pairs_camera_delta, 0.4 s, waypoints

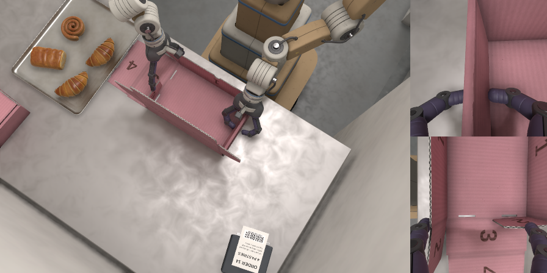R -116 -207 1355, 16 43 89, -57 78 -27, 126, tips 0 -74 146, 0 75 146. L 101 -17 1377, -23 66 71, -86 -48 17, 22, tips 0 19 130, 0 -20 130. Base. Camera 1360, -1 -22 -98

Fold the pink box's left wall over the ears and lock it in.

R: position x=+1 y=-1 z=+4 rotation rx=+1.2 ry=+0.7 rz=-0.1 grip=-66 thumb thumb_x=+0 thumb_y=+28 thumb_z=+5 index index_x=+0 index_y=-43 index_z=+6 | L: position x=+0 y=+0 z=+0 grip=-1 thumb thumb_x=+0 thumb_y=-1 thumb_z=+0 index index_x=+0 index_y=+0 index_z=+0 | base forward=+0 left=+0 turn_left=+0.0
